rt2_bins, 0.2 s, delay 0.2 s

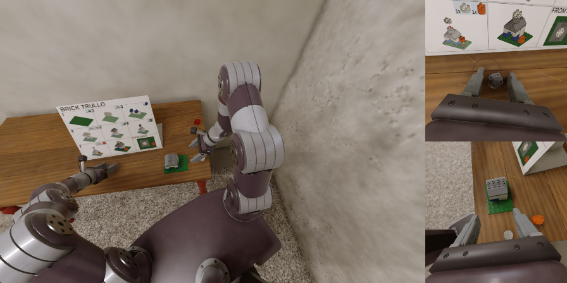R 376 -149 119, 25 59 -76, 92 -38 1, 72. L 581 251 26, 58 -42 -70, -59 -81 0, 52. Base. Camera 2 -36 787, 48 -28 -83, -51 -86 0

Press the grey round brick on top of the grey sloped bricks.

0 128 128 128 128 128 128 116 128 128 128 127 127 128 222 128 128 128
